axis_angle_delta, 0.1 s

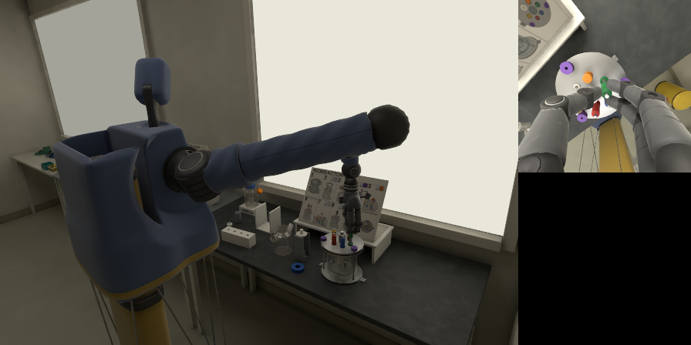R 670 -411 236, -3 -4 -100, -61 -79 5, 5, tips 0 -15 175, 15 12 177, -15 12 177. Base. Camera -448 -1109 954, 63 71 -33, 73 -68 -6

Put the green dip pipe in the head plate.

position: 0.0 0.0 -2.2; rotation: 0.36 -0.93 0.08 0.3; gripper: 0.0; thumb: 0.0 1.2 -0.5; index: 0.0 -1.0 -0.4; middle: 0.0 -0.9 -0.4
base: 0.0 0.0 0.0
